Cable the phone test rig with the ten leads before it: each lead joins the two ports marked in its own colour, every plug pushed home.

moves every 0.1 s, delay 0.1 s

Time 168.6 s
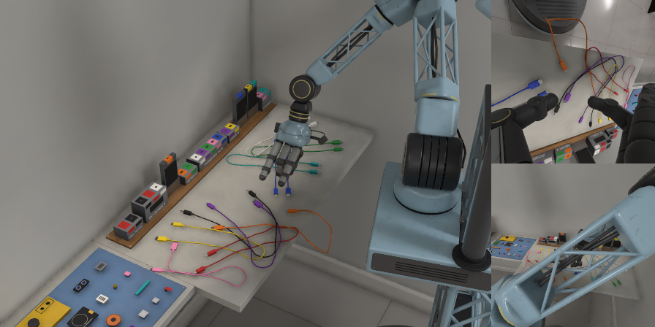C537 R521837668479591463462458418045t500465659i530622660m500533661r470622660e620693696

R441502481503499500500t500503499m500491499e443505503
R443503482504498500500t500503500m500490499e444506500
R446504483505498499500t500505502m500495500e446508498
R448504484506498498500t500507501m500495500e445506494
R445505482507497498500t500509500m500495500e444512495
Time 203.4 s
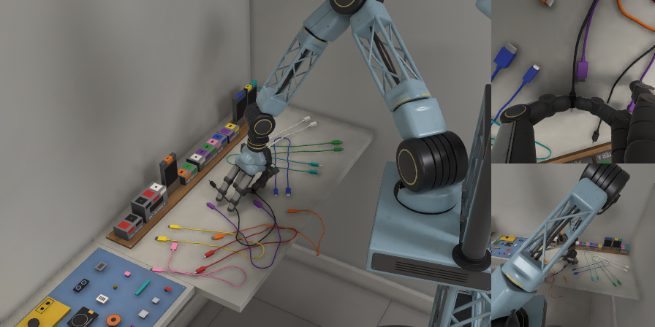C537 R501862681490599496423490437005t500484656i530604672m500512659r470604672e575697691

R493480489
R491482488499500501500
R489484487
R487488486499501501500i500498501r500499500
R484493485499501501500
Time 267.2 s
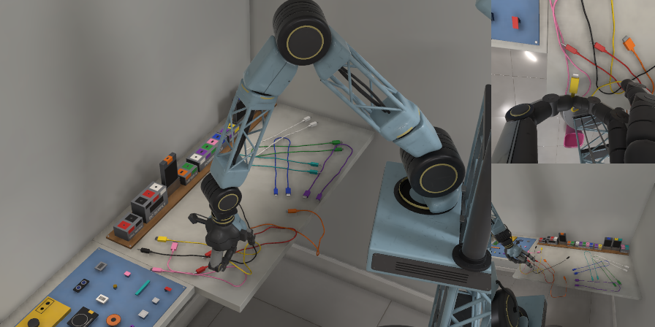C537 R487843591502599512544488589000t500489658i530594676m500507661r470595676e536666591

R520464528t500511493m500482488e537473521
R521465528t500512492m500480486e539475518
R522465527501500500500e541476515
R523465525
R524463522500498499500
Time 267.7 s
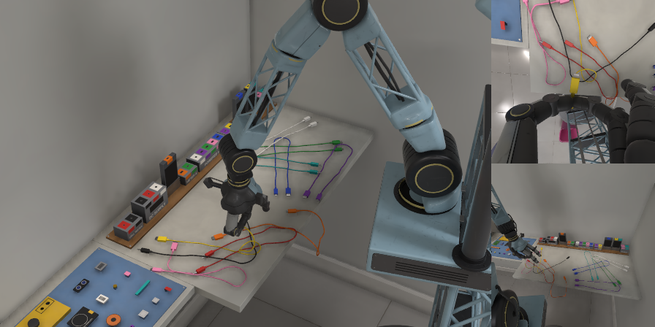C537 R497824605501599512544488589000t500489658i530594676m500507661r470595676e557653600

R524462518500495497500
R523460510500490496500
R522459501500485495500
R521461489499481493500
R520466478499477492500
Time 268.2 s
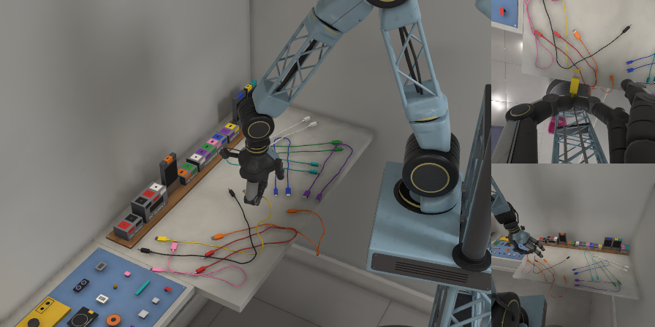C537 R509803611504599512527487595000t500489658i530594676m500507661r470595676e582643599

R520478466499474491500
R521490459499472491500
R521501456498472490500
R520509456498471490500
R520515457498472490500
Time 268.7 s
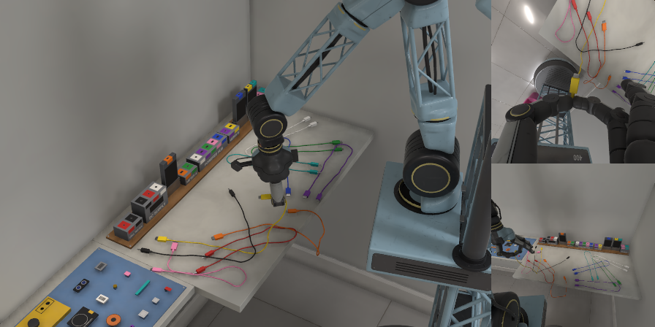C537 R521796592513598514479489597000t500489658i530594676m500507661r470595676e589641594

R519519458498473491500
R519522460498475492500
R517525461498478493500
R516528462498482494500
R516530464498486496500e462513492
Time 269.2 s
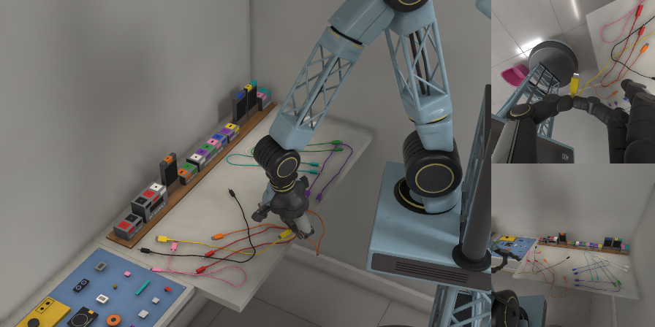C537 R531807571519596520437497577000t500489658i530594676m500507661r470595676e574645590

R515533467498491497500e461516490
R513534469e460518485
R511535473499499500500
R509534477
R507526484499500500500
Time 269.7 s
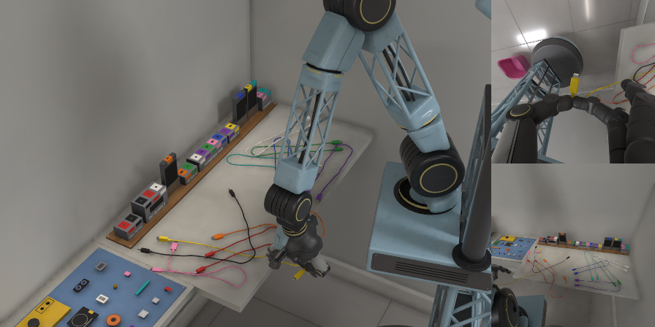C537 R538825555520596521428500569000t500489658i530594676m500507661r470595676e554655581

R504517491
R502507496
R501502499t500509494m500485490r500499500
Rt500506497i500499501m500490494
hold
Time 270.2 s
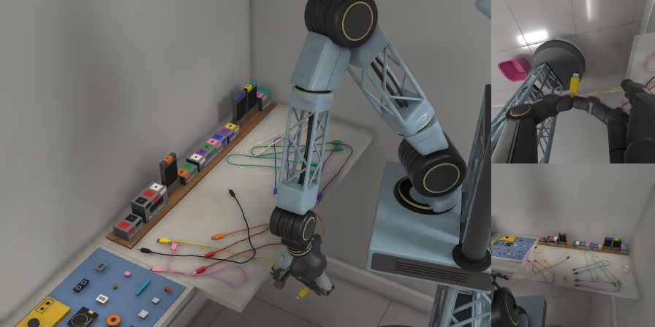C537 R540831551520596521428500570000t500489658i530594676m500507661r470594677e549658577

Rt500506496
Ri500500499r500501500
Ri500501499
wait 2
R501504498
R502510495
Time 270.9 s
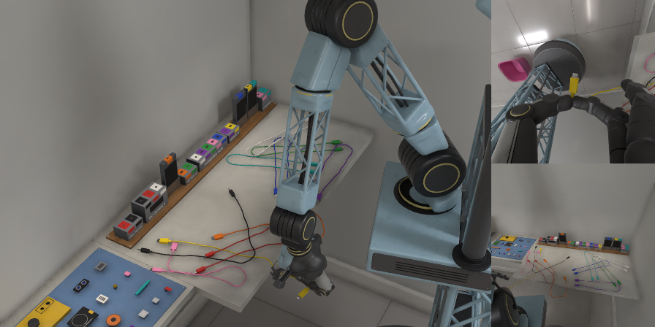C537 R540831551520596520428500570000t500489659i530594676m500507661r470595676e549658577

R504517491
R505522488
R506524485
R507523483t500507496m500488493
R508522482t500508495m500487491
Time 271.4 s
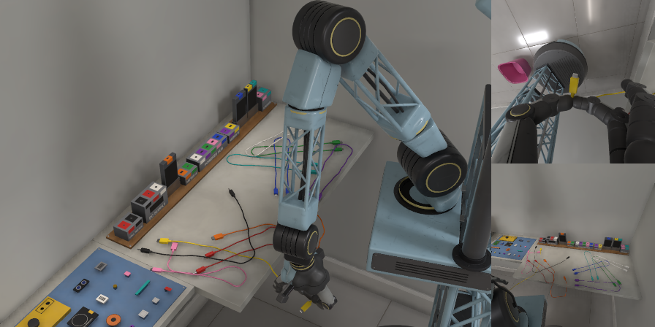C537 R542841545520596521428500570000t500489659i530594676m500507661r470594676e540666567

R508521481t500509494m500485490e487517477
R508519479t500510493m500483488
R509517478t500507495i500499501m500488492r500499500
R511515476t500505497i500501500m500492495r500501499
R511513475t500504498i500506497m500493496r500507497
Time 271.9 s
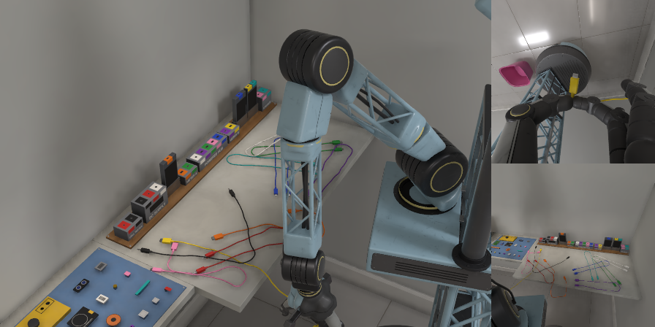C537 R547852535520596521428500569000t500489658i530594676m500507661r470594677e536675553

R510511475499500500500i500510495r500510495
R511510475i500510495r500510495
R510508475t500505497i500506497m500492495r500505497
R510506477i500501500m500491495r500501500
R508503483t500506496i500497502m500490494r500497502
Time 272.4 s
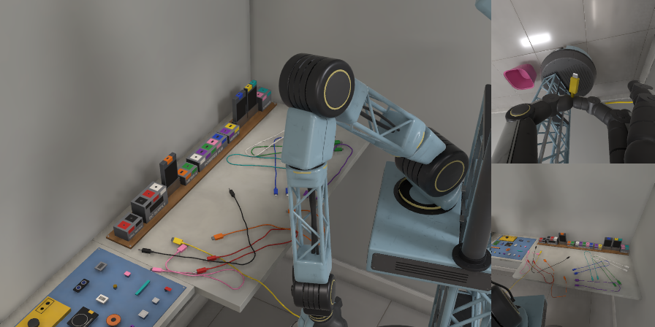C537 R552857522520596521428500569000t500488659i530605671m500507661r470605671e536680542

R505501490i500495503r500495503
R502500495m500489493r500495502
Ri500496502r500496502
Rr500495502
Ri500497501
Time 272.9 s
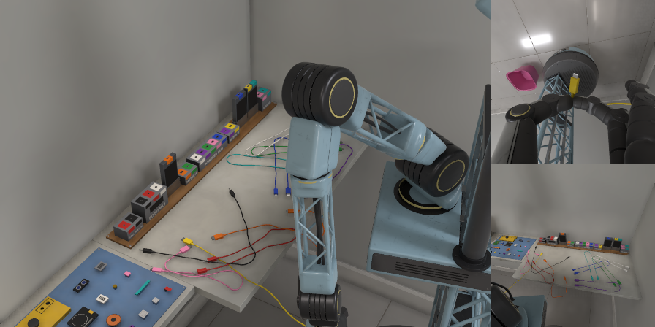C537 R554858517520596521428500569000t500488659i530599674m500507661r470599674e537681540

Ri500497501
Ri500497501r500498501
Ri500498501
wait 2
R495501507i500499500
R489502514500501500500e492501511
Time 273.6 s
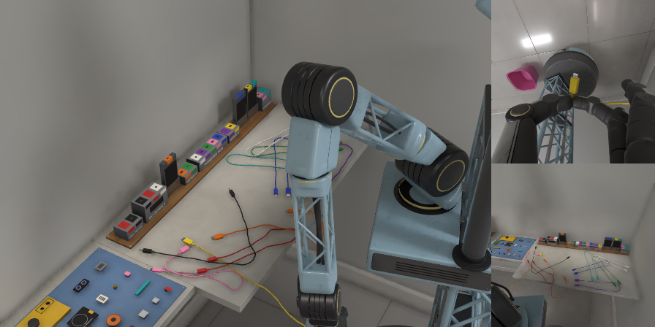C537 R553858518520596520428500569000t500488659i530595676m500507661r470594676e537681540

R480503523500506502500e490500516
R473503530501511503500
R469503534501517505500
R468502534501522507500
R468501533501528509500t500507496
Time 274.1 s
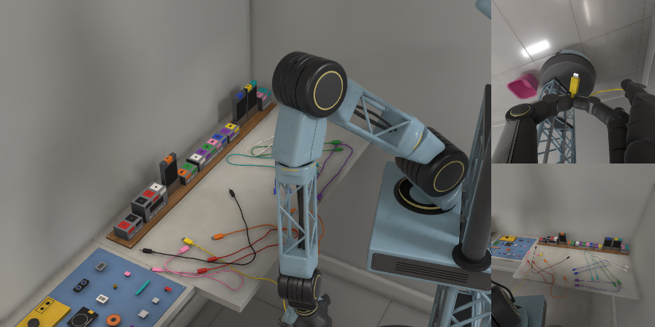C537 R539860533518597517446495584000t500488659i530594676m500507661r470594676e532679549

R468500532502531510500t500508495m500487491
R467500533502533510500t500509494m500485490
R467499532502534510500t500510493m500483488
R467499532502533510500t500511492m500481487
R467499531503531510500t500513492m500480486e500498504
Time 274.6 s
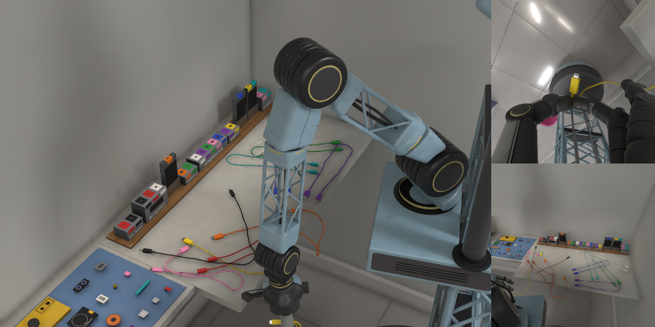C537 R522860550510599511505488599000t500489658i530594676m500507661r470594676e533677554

R466499530502528509500e498500506
R465499530502524507500e496501507
R465499530502517505500e492503512
R464500529501510504500e489504517
R464501529500505502500t500511493m500482488e487506521
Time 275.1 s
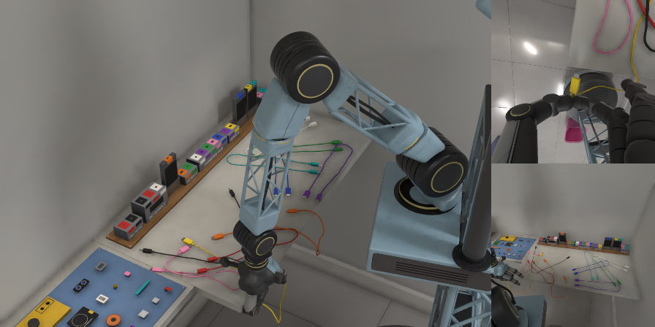C537 R503859565503599512543488590000t500489658i530594676m500507661r470594676e529678561

R463502528t500508495i500499501m500487492r500499501e485507524
R462504526501500501500t500506496m500489493e484510525
R462506524t500507496m500488493r500499500e483512523
R463508521i500500499e483514520
R465509519t500506496i500501499m500489493r500501499
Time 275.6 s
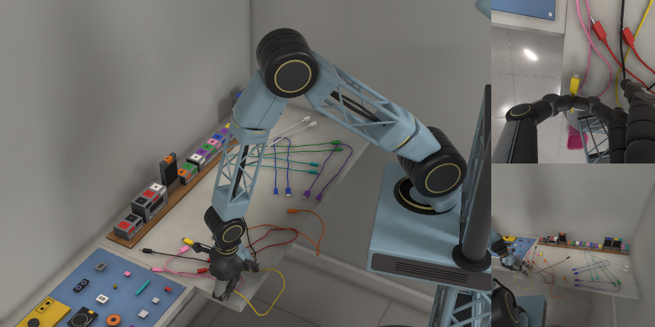C537 R484862578503599512544488589000t500489659i530593677m500507662r470593677e520683574

R475509513t500507496m500488493
R485507507m500489493
R494504502t500508495m500487492
Rt500506496m500489493
hold
